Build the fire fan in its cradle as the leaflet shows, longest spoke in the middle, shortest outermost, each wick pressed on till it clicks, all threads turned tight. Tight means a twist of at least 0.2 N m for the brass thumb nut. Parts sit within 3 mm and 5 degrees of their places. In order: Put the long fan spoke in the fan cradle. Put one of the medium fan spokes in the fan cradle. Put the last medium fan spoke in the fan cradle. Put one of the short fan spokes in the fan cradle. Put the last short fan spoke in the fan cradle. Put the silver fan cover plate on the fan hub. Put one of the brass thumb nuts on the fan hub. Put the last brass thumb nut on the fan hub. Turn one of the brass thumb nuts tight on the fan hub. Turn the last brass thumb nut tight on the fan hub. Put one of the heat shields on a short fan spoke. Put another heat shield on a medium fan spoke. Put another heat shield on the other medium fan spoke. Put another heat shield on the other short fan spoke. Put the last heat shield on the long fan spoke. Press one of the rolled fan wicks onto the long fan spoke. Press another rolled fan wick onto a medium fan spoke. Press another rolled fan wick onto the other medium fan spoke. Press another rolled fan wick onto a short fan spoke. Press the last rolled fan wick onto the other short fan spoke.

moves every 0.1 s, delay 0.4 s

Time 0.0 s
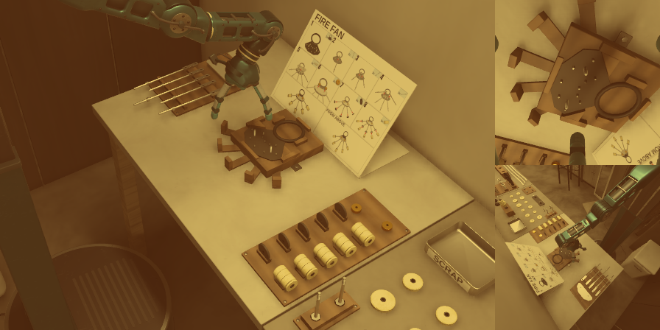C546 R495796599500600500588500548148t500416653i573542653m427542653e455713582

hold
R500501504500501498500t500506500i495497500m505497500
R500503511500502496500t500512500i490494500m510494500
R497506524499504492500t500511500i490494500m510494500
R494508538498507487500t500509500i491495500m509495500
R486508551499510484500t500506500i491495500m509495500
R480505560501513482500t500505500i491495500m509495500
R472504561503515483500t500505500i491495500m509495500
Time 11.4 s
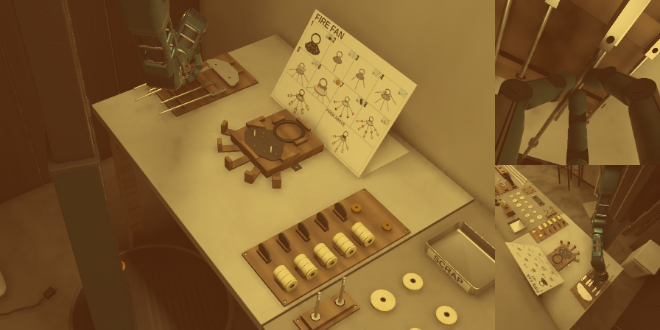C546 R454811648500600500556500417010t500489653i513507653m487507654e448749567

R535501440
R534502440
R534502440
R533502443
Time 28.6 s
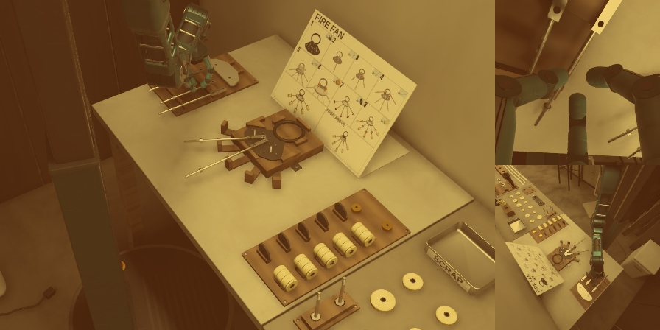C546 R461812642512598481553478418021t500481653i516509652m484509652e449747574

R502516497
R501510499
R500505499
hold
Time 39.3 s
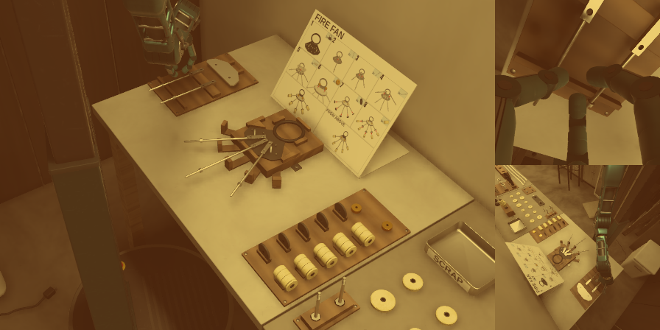C546 R444812662500600499556499417021t500481652i516509653m483510653e447734584

R500501500
R501509501
R502517501
R502520502
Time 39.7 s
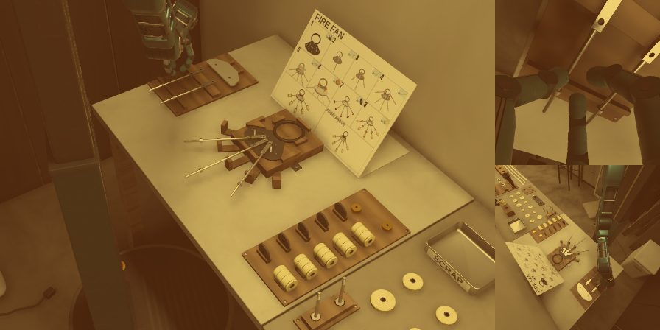C546 R444812662500600500556500417021t500481652i516509653m483510653e447734585

R501519502
R500517502
R500513501
R500507501
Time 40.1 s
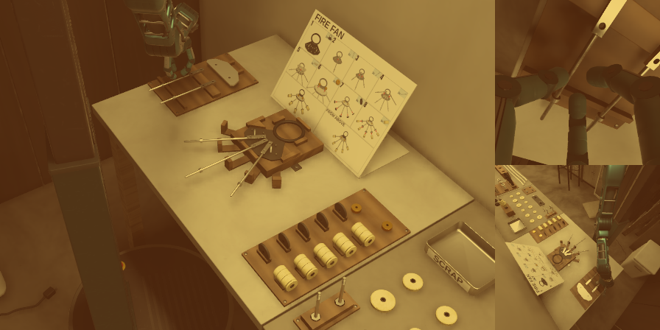C546 R445818663500600500556500417021t500481652i516509653m483510653e448732589

hold
hold
hold
Rt500503501i497498500m503498500
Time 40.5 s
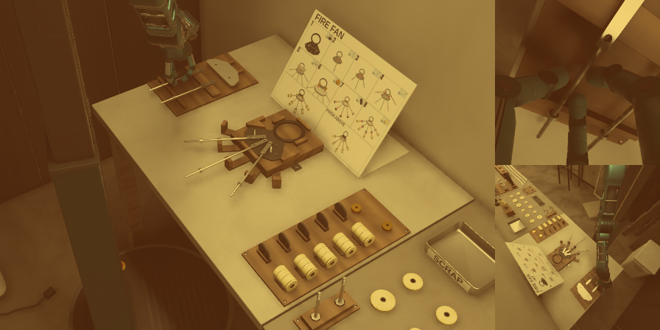C546 R445824663500600500556500417021t500481652i516509653m483510653e448729594

hold
Rt500503501
Rt500504500i497499499m503498499
Rt500504500
Rt500505500
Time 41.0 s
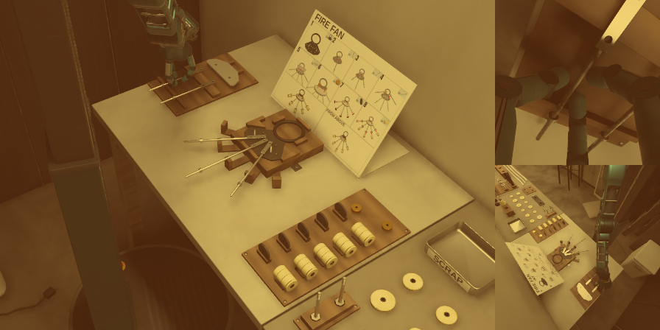C546 R445823663500600500556500417016t500484653i514508653m486508653e448729594

Rt500506499
Rt500507498i498499500
Rt500508496m501499500
Rt500509495i497498500
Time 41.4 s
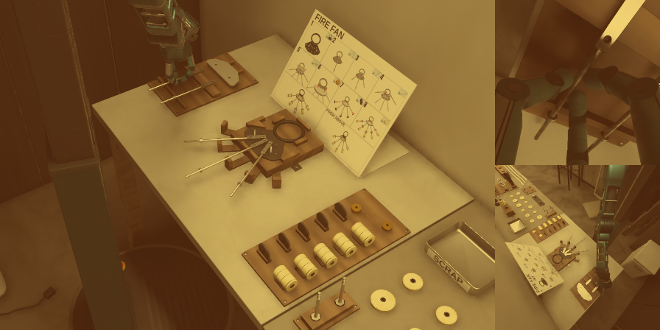C546 R445823663500600500556500417012t500487654i513507652m487507652e448729594

Rt500508495m502499500
Ri496498499m503498500
R500499499500500501500i496498498m503498499
R500489500
R502478498500501500500
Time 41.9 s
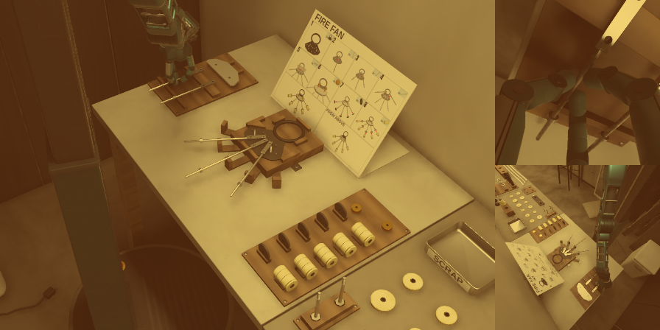C546 R445823663500600500556500417010t500489653i513507653m487508653e448729594

R512473486500507500500
R523478471500514500500
R531486460500519500500
R535492456500521500500
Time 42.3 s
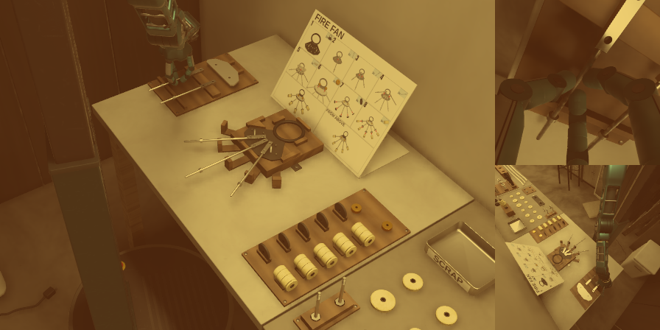C546 R445819663499600500556501417010t500489653i512507653m488507653e448732590

R538497454499523500500
R540499453499524499500
R540500452499525499500
R539501451500525499500
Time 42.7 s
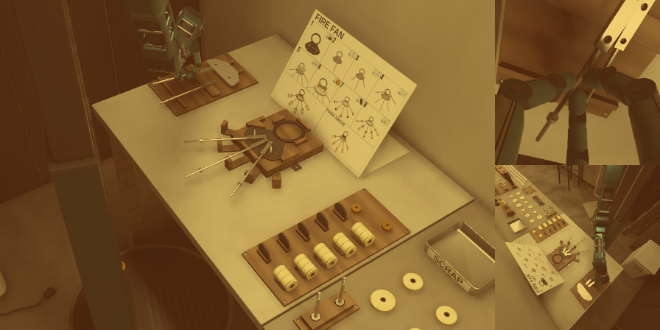C546 R456812649499600501535501406010t500489652i512507653m487507653e448740569

R538501453500523499500
R537501455499522500500
R535502458499521500500
R532504462499519499500
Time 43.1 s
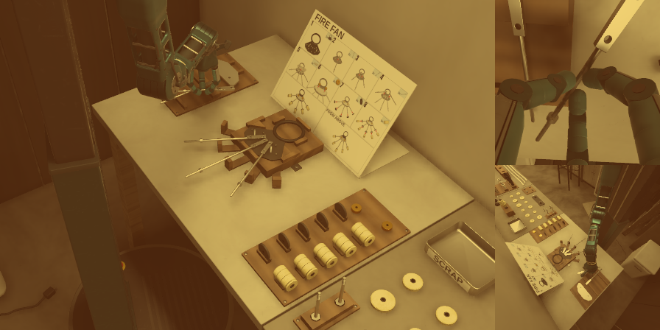C546 R470812632499600500505500400010t500489652i512507653m488507653e445742552

R524507470499515499500
R517508480499510499500
R509506490499505499500
hold
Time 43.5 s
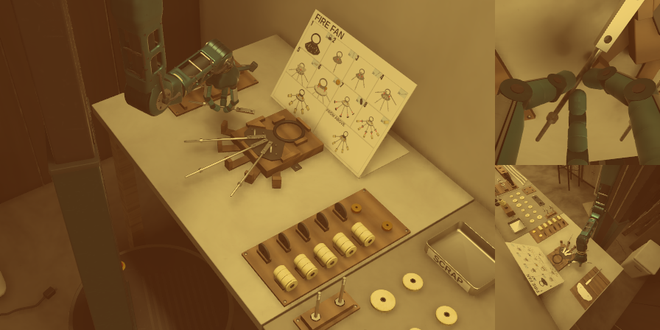C546 R486813611498600501472500404010t500489652i512507653m488507653e440742544

hold
hold
R501502501497500500500
R502505501493500500500
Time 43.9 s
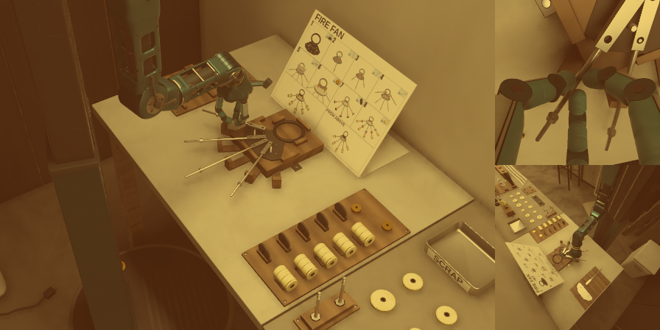C546 R490815606499600500463500407010t500489652i512507653m488507653e439742544

R502506502492500500500
R501506502494501500500
R500505501497501500500
R500505500
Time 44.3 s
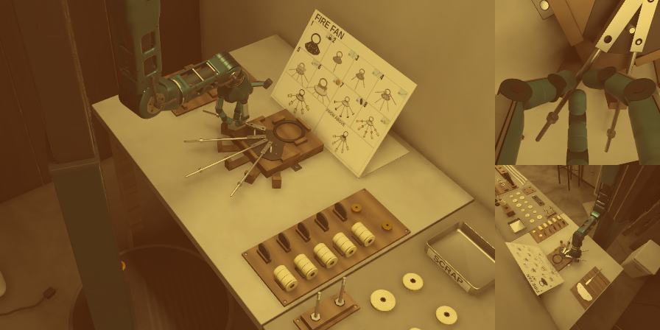C546 R491816606499600496463496407010t500489652i512507653m488507653e441742545

R500505499
R500505500
R500503500
hold
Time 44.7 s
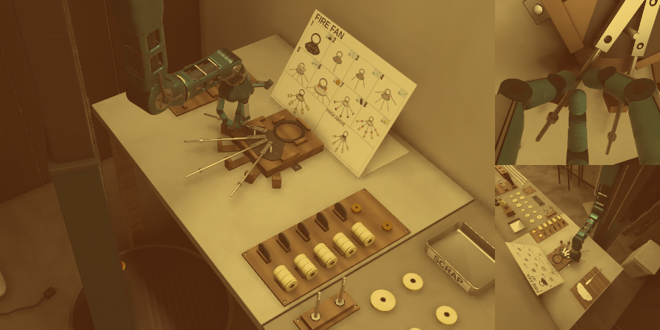C546 R491818606499599490462490408010t500489652i512507653m488507653e443742548

hold
Rt500497500i503501500m497501500
hold
Rt500497500
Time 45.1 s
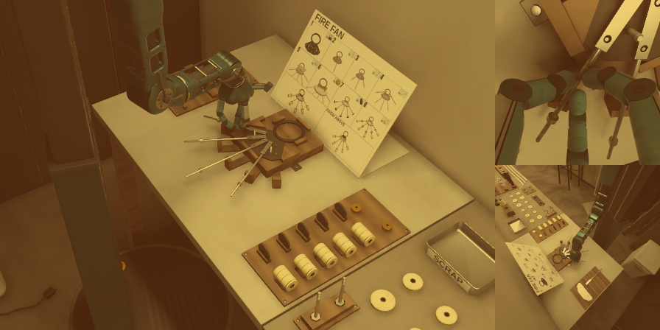C546 R491820606499599490462490408010t500489652i512507653m487507653e443742548

Rt500497500i503501500m497501500
Rt500497500i503502500m497502500
Rt500496500
Rt500496500i503502500m497501500
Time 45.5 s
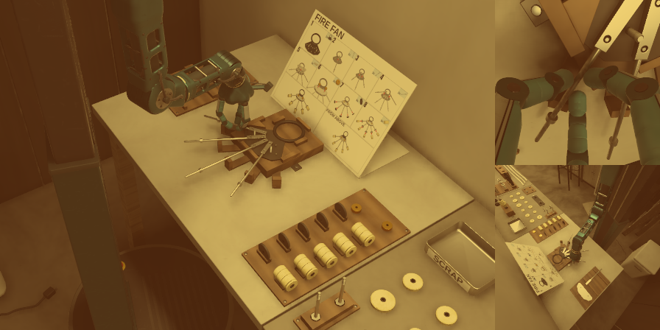C546 R491820606499600490462490408015t500486653i515508653m485509653e443742548

hold
hold
hold
hold
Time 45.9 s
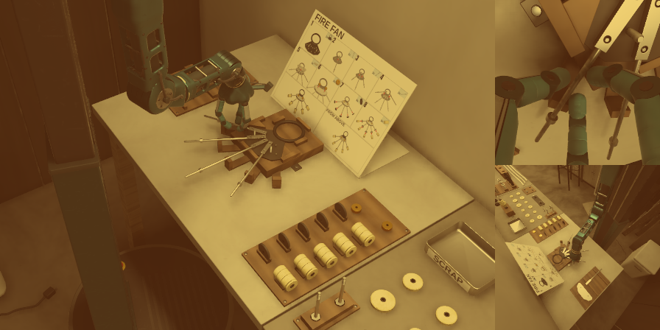C546 R491820606499600490462490408023t500481653i518510653m482510653e443742548

R500496500t500501500i498499500m502499500
R500491501500499501500
R497483505500497500500
R492478512499494500500
R479481524498485499500
R467488537496477499500
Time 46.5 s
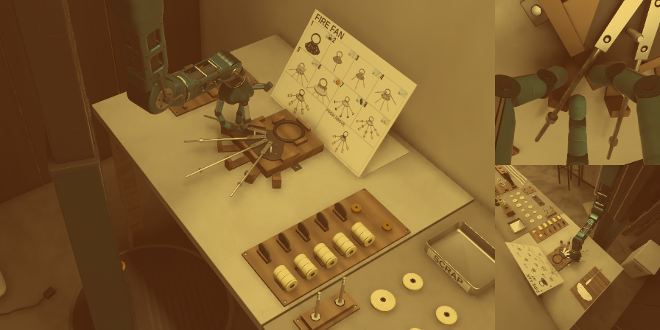C546 R491819606499600490462490408024t500481653i518510653m482510653e443742548

R458494545495471499500
R455498548494468500500
R454500549494467501500
R455500548494468501500
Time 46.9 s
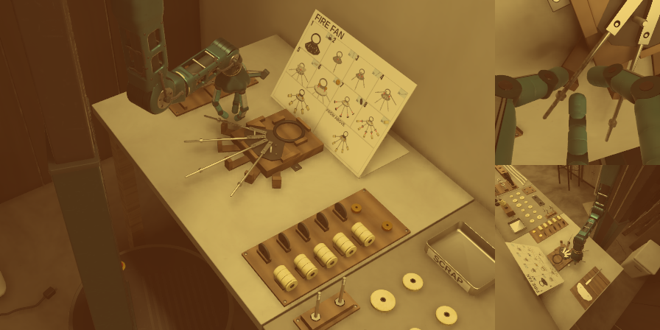C546 R485811613502599488476489404022t500481653i517510653m483510653e444742550

R457500545494471502500
R460502541494473502500
R469505532495479502500
R479507522496486502500
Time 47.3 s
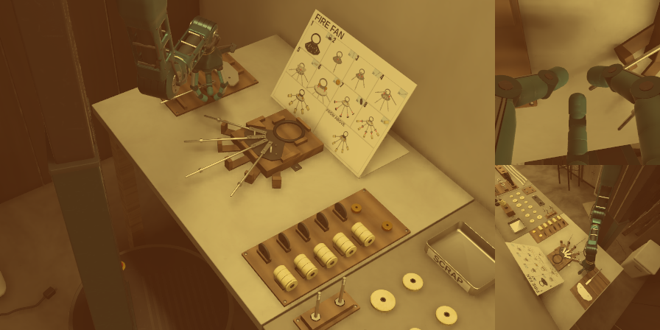C546 R467810633509598482520480404022t500481653i517510653m483510653e447741566

R490505511498493501500
hold
hold
hold
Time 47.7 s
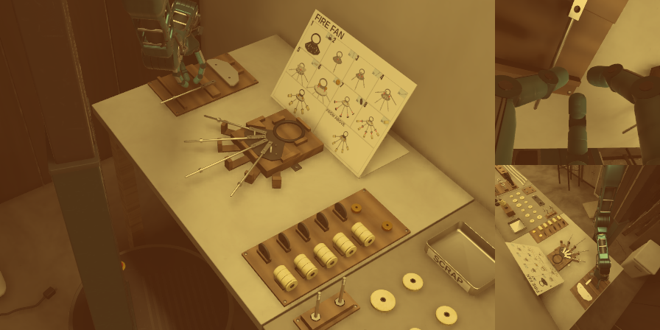C546 R452812649515596477552472419022t500481653i517510653m483510653e447735584

hold
R502509499
R503518497
R504521496501501500500
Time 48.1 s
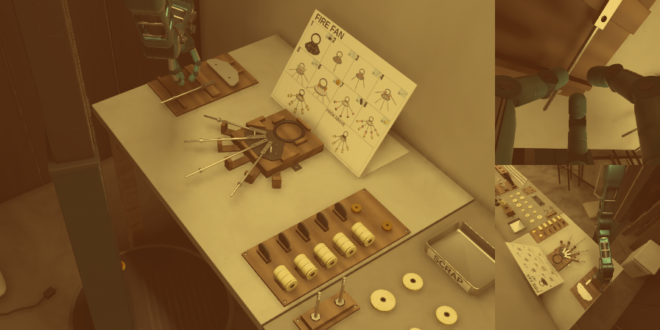C546 R451812649515596477554472421022t500481653i517510653m483510653e446734585

R503519496
R502516497
R501513498
R501508499
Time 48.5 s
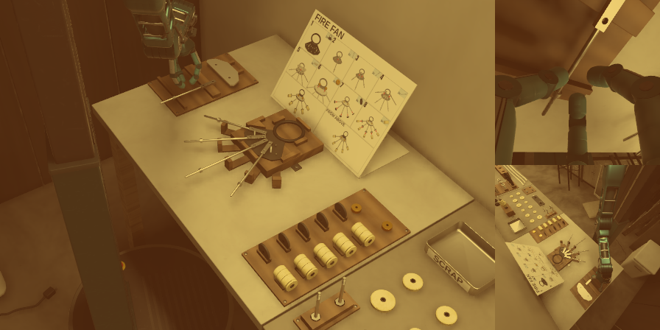C546 R452817649515596477554472420022t500481653i517510653m483510653e447733586

hold
hold
hold
Rt500503501i497498500m503498500
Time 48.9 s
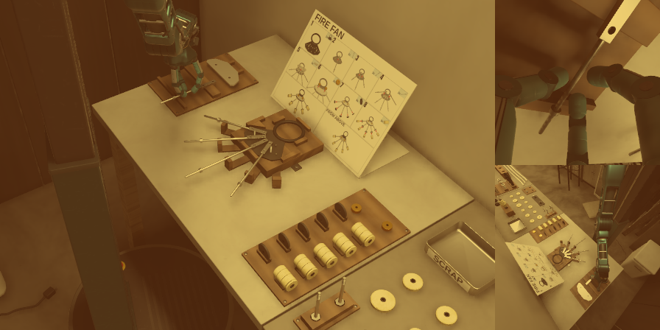C546 R453823648515596478553473420022t500481653i517510653m483510653e447732588

hold
Rt500503501i497498500m503498500
Rt500505499i497498499m503498499
Rt500505499
Rt500505499
